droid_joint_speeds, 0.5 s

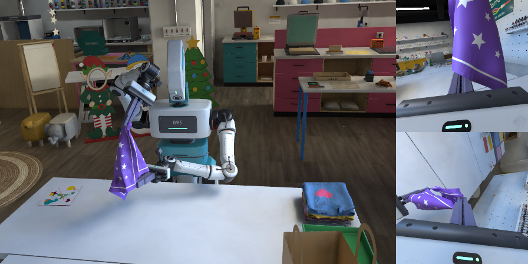R joints 141 5 -108 56 96 -92 -3, 606 -113 1249, 66 -28 -70, 46 -58 67, 3. L joints 50 8 -67 99 -34 -58 72, 623 -88 990, 95 -30 9, -31 -95 0, 2. Torso joints 256. Base. Camera 1928 372 1725, -92 -14 -35, -13 99 -4

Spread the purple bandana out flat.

[0.00, 0.00, 0.00, 0.00, 0.00, 0.00, 0.00, 0.97, 0.00, 0.00, 0.00, 0.00, 0.00, 0.00, 0.00, 1.00, 0.000, 0.000, 0.000, 0.000]
